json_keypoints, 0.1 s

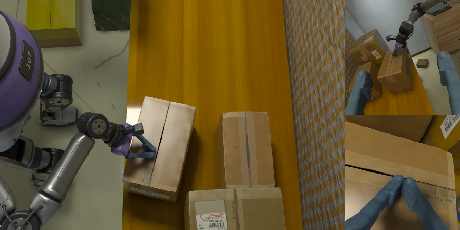R 551 -279 962, 72 -17 -67, -23 -97 1, 0. L 451 189 1192, -7 -98 -19, -98 10 -16, 100. Camera 612 -622 2263, 0 33 -94, 100 0 1
{"right": {"points": [464.6, -258.1, 1043.1, 553.0, -269.3, 962.0, 548.4, -288.8, 962.2]}, "left": {"points": [458.7, 306.8, 1215.0, 391.9, 195.0, 1182.6, 509.7, 183.4, 1202.3]}}

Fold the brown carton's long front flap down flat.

{"right": {"points": [464.3, -259.2, 1042.2, 553.4, -270.1, 961.9, 548.8, -289.6, 961.9]}, "left": {"points": [458.7, 306.9, 1214.9, 392.0, 195.1, 1182.6, 509.8, 183.5, 1202.2]}}
